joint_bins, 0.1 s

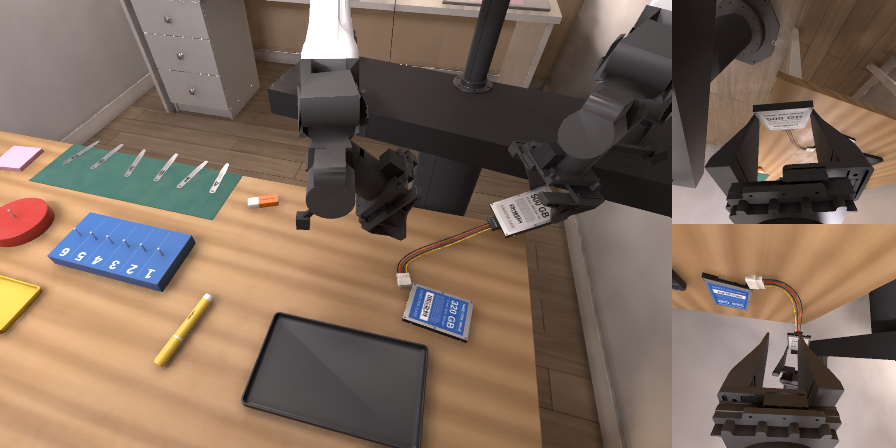R joints 25 46 78 55 40 -86, 426 -18 93, -30 71 -64, -93 -38 2, 39. L joints 23 0 136 35 78 -31, 271 194 91, 6 -25 -97, 82 56 -10, 69. Camera 807 61 530, -59 -29 -75, -43 90 -2

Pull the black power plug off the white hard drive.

128 128 125 134 123 124 164 129 130 129 114 123 127 201
